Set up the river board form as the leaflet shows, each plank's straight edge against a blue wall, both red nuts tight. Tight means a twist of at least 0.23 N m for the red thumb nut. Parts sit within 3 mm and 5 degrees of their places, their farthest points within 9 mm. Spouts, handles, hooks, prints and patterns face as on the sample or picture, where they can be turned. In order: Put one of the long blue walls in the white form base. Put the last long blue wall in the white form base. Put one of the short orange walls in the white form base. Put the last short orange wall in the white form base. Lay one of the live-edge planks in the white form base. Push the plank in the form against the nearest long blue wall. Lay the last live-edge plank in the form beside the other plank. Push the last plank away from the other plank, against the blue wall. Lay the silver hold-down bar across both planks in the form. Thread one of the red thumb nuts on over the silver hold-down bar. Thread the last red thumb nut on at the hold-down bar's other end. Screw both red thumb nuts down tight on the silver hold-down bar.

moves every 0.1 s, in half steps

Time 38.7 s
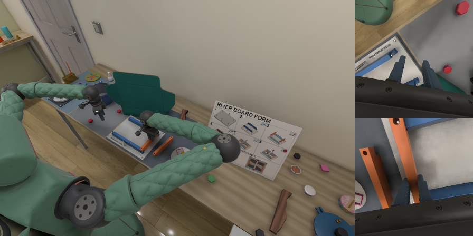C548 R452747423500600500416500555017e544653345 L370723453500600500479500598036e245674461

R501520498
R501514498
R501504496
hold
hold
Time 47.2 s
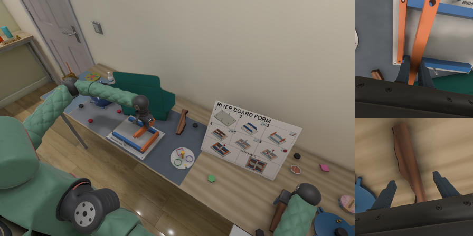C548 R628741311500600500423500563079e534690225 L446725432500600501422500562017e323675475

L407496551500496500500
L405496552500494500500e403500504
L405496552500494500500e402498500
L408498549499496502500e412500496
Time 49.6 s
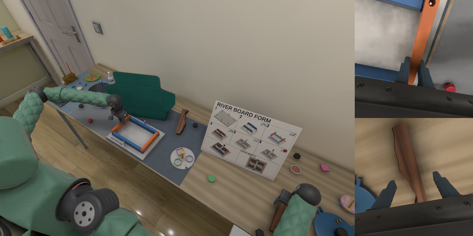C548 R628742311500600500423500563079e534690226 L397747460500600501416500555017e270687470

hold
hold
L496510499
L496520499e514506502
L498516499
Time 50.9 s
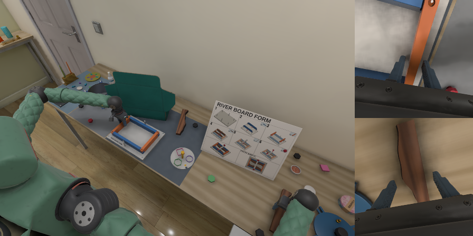C548 R630750309500600500420500560079e534691225 L396750460500600500416500555036e270688470

R499526496
R499514498
R496508499
R496502499
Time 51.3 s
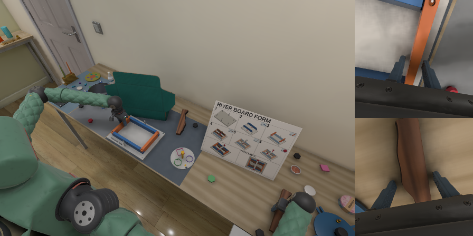C548 R630757308500600500419500559079e534690225 L397750460500600500416500555036e270687470

hold
R498496499501500498471
hold
R496496499500500500500
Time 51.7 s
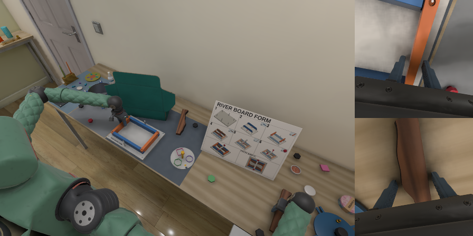C548 R630757308500600500419500559062e534691225 L397750460500600500416500555036e270687470

hold
hold
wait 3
R498480499 L498482499
R496460499 L496462499
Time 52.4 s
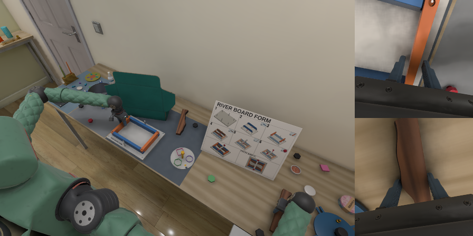C548 R630756308500600500419500559055e534690225 L397749460500600500416500555036e270687470

R489436503500498500500e504500507 L494438498
R476422510500496500500e503502505 L492422498500500500516
R458414526500490500500e501498502 L490404499
R438418535500486500500e500498500 L485392500
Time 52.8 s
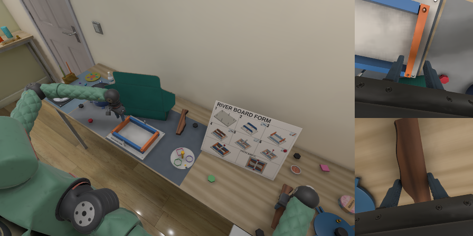C548 R625742311500600500417500556055e533692223 L396733460500600501416500555052e269679471

R424428543500484500500e500498500 L485388502
R416442547499482502500e500496500 L485390502
R409458552499480502500e501500502 L485388500
R406474553499480502500e503496503 L485392500
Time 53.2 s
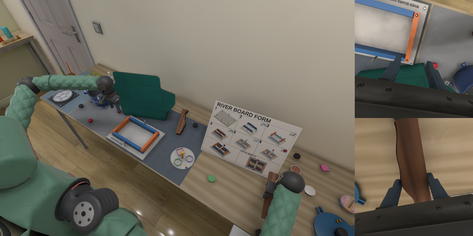C548 R608729321501600499410501544055e531693221 L393709460500600501416500555052e267667470

R406486555502480501500e505496505 L485392500
R401494558502478501500e506494508 L484390500
R399496557499478502500e509494513 L474392503500502500500
R404498554499478502500e512490516 L459408507
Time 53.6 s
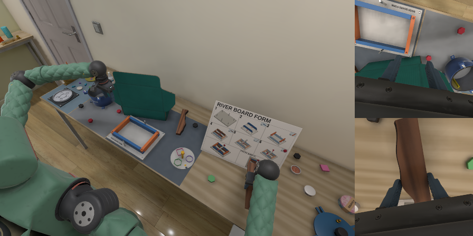C548 R588728333501600499404501530055e531693221 L389685461500600501417500555052e265656468

R401498558502478501500e515486521 L431430516500502500500e452472478
R400498555501480502500e518486524 L408458526500504500500e423466464
R400496555499480502500e521484529 L400470539500506500500e418476461
R401496558500478500500e523478536 L405472552e431492464
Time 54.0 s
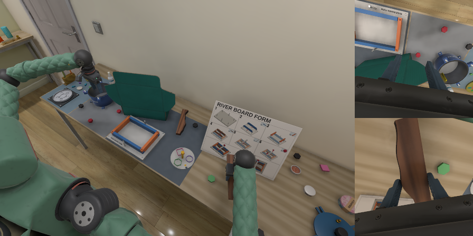C548 R566728345500600499401501514055e534691225 L371674467501600501418500558052e248650460

R405498557502478501500e526476540 L423476568500504500500
R403502556501478502500e528474543 L438474582500506500500
R406498555499480502500e531470552 L460474591499506502500
R406498553499480502500 L481476597501506502500e517478505
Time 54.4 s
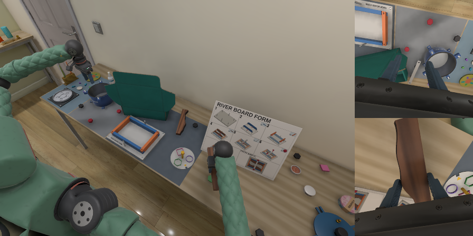C548 R545728358500600499400500497055e539686232 L358669484500600500421501561052e240650456

R404498554502478501500 L503482601502506501500e534470512
R402496554502478501500 L518490600e550482522
R402496556500478500500 L528520593502504501500
R402496556499478502500 L533550584502504501500
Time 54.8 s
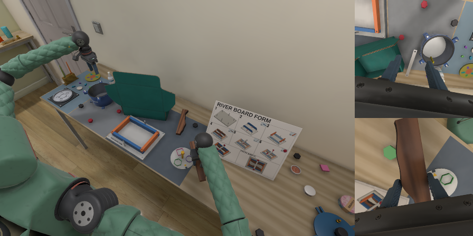C548 R525728370501600500402501481055e545678246 L361668506500600500423500564052e248646459

R402496556499478502500 L537568577502504499500
R402494556502480501500 L538572571
R402496554502480501500 L542570566502502501500
R403496552502478501500e522446616 L544570564502502501500
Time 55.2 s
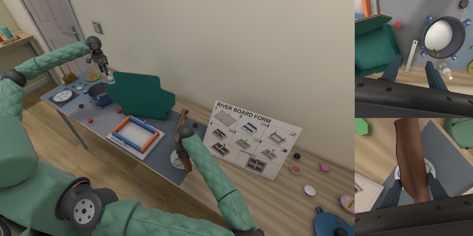C548 R506728381501600499405501467055e551668266 L368682521500600500424500565052e259652465

R402496556502478501500e517440627 L549572563
R403496556499480502500e511446632 L549572563502502499500
R402496556499478502500e503452638 L551574564502504499500
R404494554502478501500e496454634 L551570562
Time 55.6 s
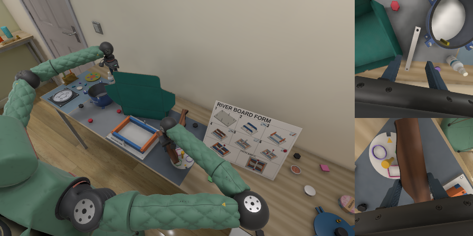C548 R483728395500600499413500450055e554657292 L380700538500600500426500567052e273658471

R404494554502480501500e489458636 L550570558
R402494556502478501500e481464642 L553572556500502500500
R402496556500478500500e475468642 L554570559
R404498554499480502500e466474638 L555572557502502499500
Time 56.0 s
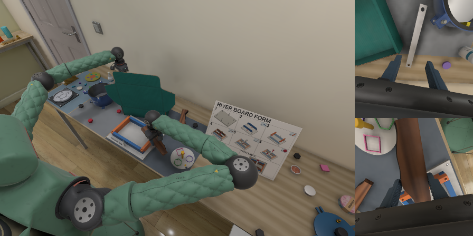C548 R462728407501600499423500437055e550648321 L391716551500600499426500568052e290665475

R402494556501478502500e458474636 L555576555
R404496554502480501500e454482628 L549578547
R404496554500480500500e448486629 L543572539502502499500
R405498552500478500500e443492623 L535566532
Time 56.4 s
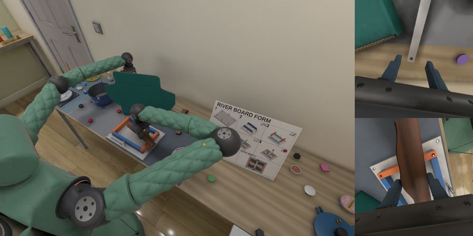C548 R444728418500600499432500427055e540642349 L401731561500600500427500568052e308673476

R414502549502480501500e445500607 L527550524
R424510541502484501500e452508590 L519536514502500501500
R447516527502490501500e463514566 L509514505
R467518516502494501500e478518544
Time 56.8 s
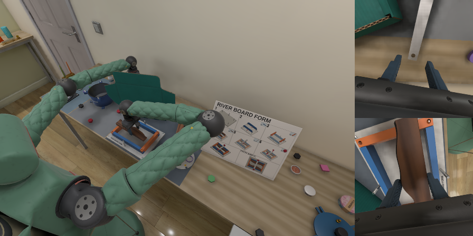C548 R425731429501600500443500418055e529641368 L406742567500600500428500569052e316677476

R484508506499496502500e490516522 L502496494
hold
hold
hold
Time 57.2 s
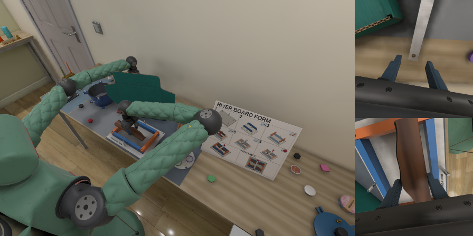C548 R423733430500600499445499417055e528642370 L407741567500600501428500569052e316677476

hold
hold
R501498498
hold
R501498496
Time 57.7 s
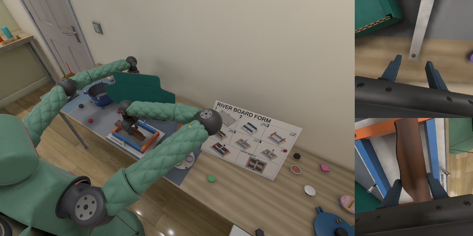C548 R423733430500600499445499417055e528642370 L407742567500600501428500569052e316677476

hold
hold
hold
R496518499
R496540499
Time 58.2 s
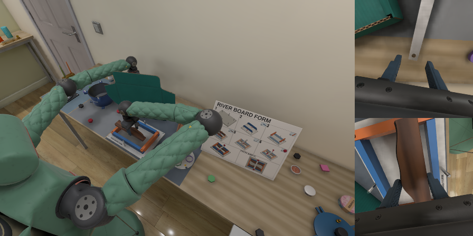C548 R423735430500600499445499417055e528643370 L407741567500600501428500569052e316677476

R499546498
R499538498
R499530498 L499496496
R497520497e494518513
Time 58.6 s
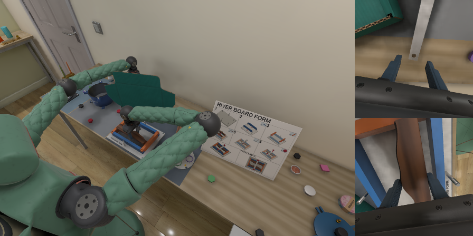C548 R423744430500600499445499417055e528649372 L407742567500600500428500569052e316677476

R497510497e495508509
hold
hold
hold
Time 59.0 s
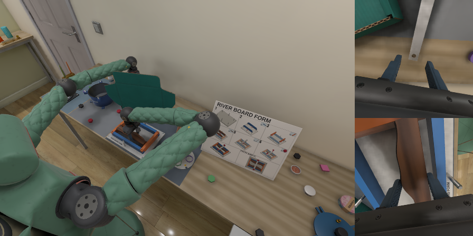C548 R423746429500600499445499417055e528649373 L407741567500600501428500569052e316677476

R500514500
R501532498
R499536498
R498528499
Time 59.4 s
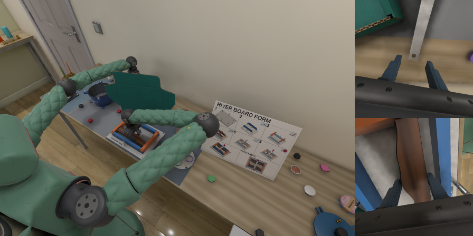C548 R423750429500600499445499417055e528653374 L407742567500600501428500569052e316677476

R499516498
hold
R499498498502500501500
hold
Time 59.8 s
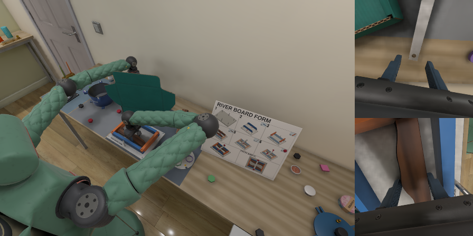C548 R423754430500600500445500417055e528654375 L407741567500600501428500569052e316677476

hold
R499498498500500500510
R499498498500500500506
hold
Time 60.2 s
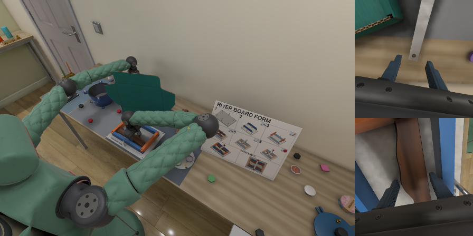C548 R423754429500600500445500416065e528654375 L407742567500600500428500569052e316677476

hold
R498494499
R498476499
R501458498
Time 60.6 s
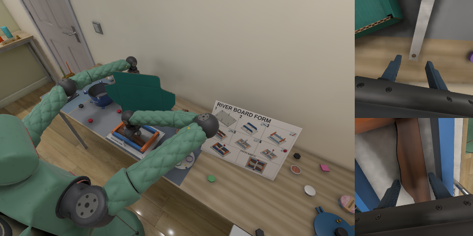C548 R423752430500600500445500417061e528653374 L407742567500600500428500569052e316677476

R501448498e500476494
R497452495500500500540e497476497
R491466487500500500540
R485482479500500500535
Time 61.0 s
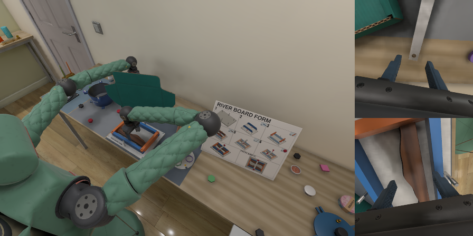C548 R423743428500600500445500417089e528647372 L407741567500600501428500569052e316677476

R485494479
R486500482500500500504
hold
R498502493
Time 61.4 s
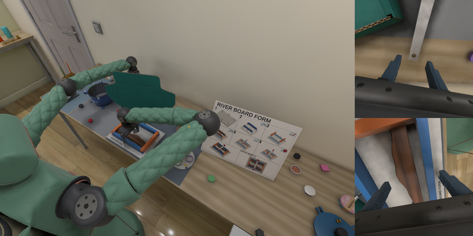C548 R420742425500600500445500417105e528647373 L407742567500600500428500569052e316677476

R499522496
R499540498
R499544498
R497534497e494524515
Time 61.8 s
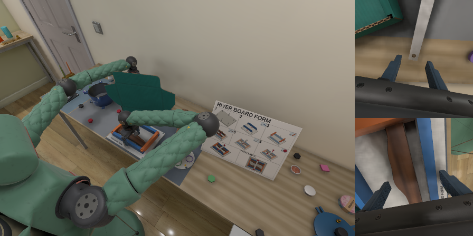C548 R420750425500600500445500417105e527652374 L407742567500600501428500569052e316677476

R491520487
R487510480
R486502477
R487498480
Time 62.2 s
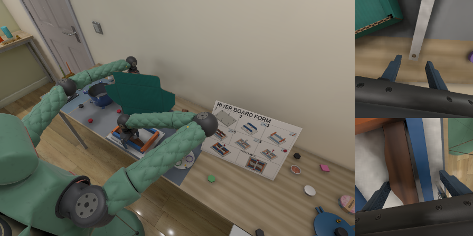C548 R418753422500600500445500417106e527653376 L407742567500600501428500569052e316677476

R490498485
R493498490
hold
hold
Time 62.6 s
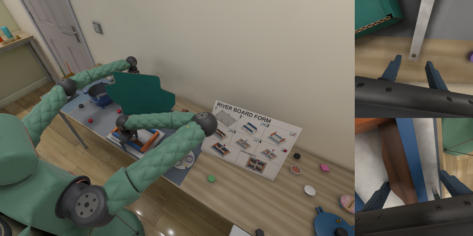C548 R417753420500600500445500417106e526654377 L407742567500600500428500569052e316677476

hold
R500490500
R503478505
R504464507
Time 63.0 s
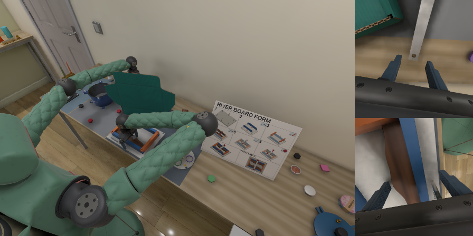C548 R417750421500600500445500417105e527653376 L407741567500600501428500569052e316677476

R503454503e498480493
R502454501e500478492
R504454501500496500500e501482490
R515446504500488500500e510480478
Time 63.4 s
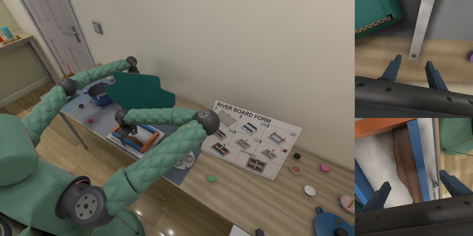C548 R419740422500600500447500415105e527647373 L407742567500600500428500569052e316677476

R531434509501480498468e518476466
R544438512501472498500e522482458
R551452516500468500500e524494457
R555468517500464500500e526504459
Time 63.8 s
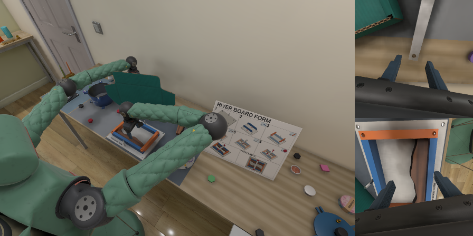C548 R429729425500600501467501406074e532641363 L407741567500600501428500569052e316677476

R557480520502464499500
R555490519502464499500
R553492519501464498500
R555492517500464500500
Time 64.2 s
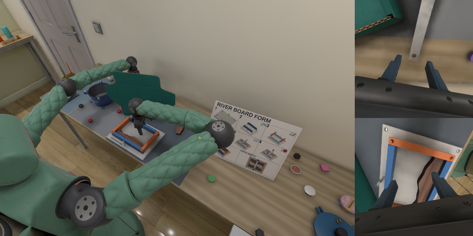C548 R441727430500600502494502400073e538643354 L407742567500600501428500569052e317677476

R555492517502464501500
R553494519502464499500e515512475
R555494519502464499500e513508477
R553494519502464501500
